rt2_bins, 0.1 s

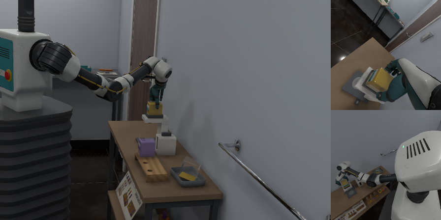R 658 -87 212, 7 -5 -100, 48 88 -1, 66, tips 15 6 125, 21 87 126, 5 87 125, -13 87 122, -28 86 110. Base. Camera -830 -1552 751, 71 66 -26, 70 -71 8

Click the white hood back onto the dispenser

0 128 128 128 128 128 128 82 128 128 128 128 128 128 128 128 128 128 128 128 128 128 128 128 128 128
